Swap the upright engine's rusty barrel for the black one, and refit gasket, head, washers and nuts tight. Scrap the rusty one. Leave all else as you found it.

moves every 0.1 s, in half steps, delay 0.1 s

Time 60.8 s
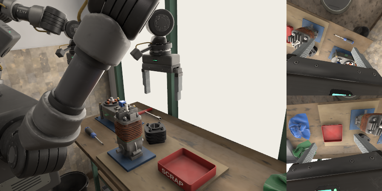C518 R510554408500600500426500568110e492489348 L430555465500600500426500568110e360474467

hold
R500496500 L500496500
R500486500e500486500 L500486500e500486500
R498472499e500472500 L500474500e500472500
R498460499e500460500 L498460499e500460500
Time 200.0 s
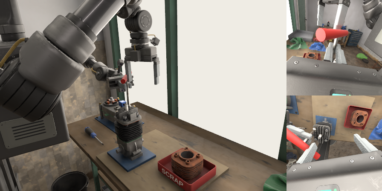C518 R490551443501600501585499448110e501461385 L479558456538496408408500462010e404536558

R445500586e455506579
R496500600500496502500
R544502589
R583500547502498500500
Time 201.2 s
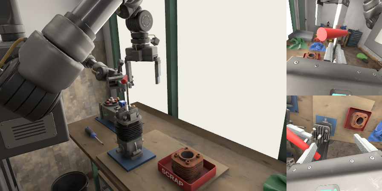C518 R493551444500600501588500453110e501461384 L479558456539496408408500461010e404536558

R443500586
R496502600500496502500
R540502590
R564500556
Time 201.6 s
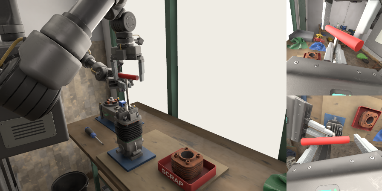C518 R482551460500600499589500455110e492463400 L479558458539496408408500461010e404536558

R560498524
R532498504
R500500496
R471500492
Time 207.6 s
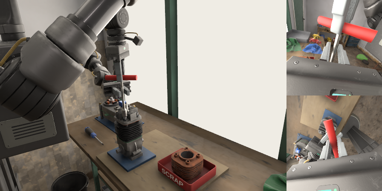C518 R475548441500600500477500403019e502463386 L477559435539496408408500461022e419542551

R500506498
R500506500
hold
hold
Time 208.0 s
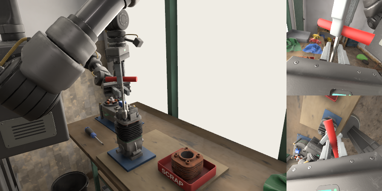C518 R475549441500600500477500403019e503464386 L477559436539496408408500461022e419542551

hold
R500502498 L496502498504516502500
R500506498 L492502499508530501497
R500506498 L496500498508526501500
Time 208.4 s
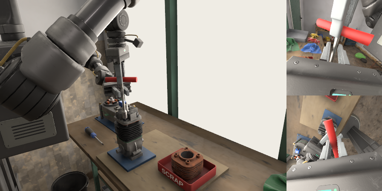C518 R475550441500600500477500403019e503465386 L476559435530498404404500470022e421539551

hold
R500500500 L498500498500502500497
hold
L498500500500500500497
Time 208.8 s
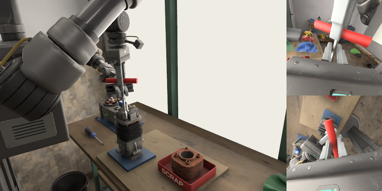C518 R475550440500600500477500403019e504465387 L476559435525500403403500475016e422537551

hold
L502500500500500500497
hold
L498500498500500500497
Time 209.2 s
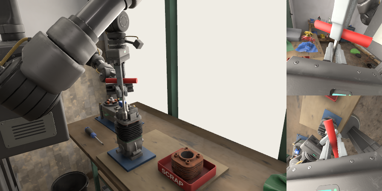C518 R475550441500600500477500403019e503465387 L476559435525500403403500475010e422537551

hold
hold
R500500500500500500540
R500502500500500500540
R500506500500500500540
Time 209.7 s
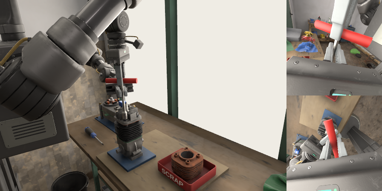C518 R475550441500600500477500403019e504465387 L476559435525500403403500475009e422537551

R502504496500500500540
R505502488500500500540 L500498500
R516500473500500500540
R526500460500500500540
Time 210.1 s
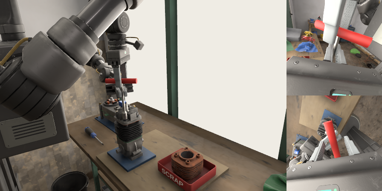C518 R476551439500600500477500403072e505466385 L476559435525500403403500475009e422537551

R531500450500500500531e521496447
R531500446
R520498443
R504500440
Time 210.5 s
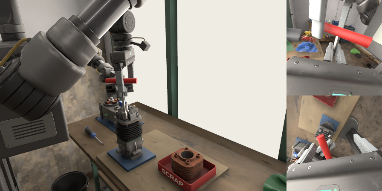C518 R481551431500600500477500403110e508465376 L476559435525500403403500475009e422537551

R474500432500498500500
R442500432500496500500
R412498463500494500500e475476510
R400498506e457472555
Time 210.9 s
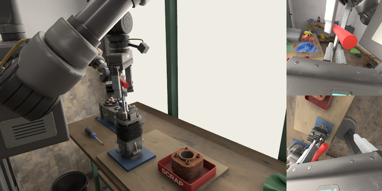C518 R477551417500600500478500403110e511464367 L476559435524500403403500476010e422537551

R419498557498494502500e455482585
R454498591
R508500598500494502500
R555502581
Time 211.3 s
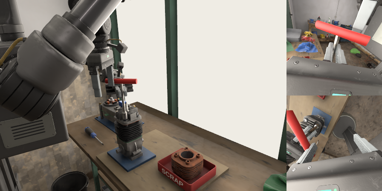C518 R462551428500600499481499402109e502461384 L476559436525500403403501475010e422537551

R592500536502496500500
R602500490502496500500
R582500441502496500500e537504418
R547500411
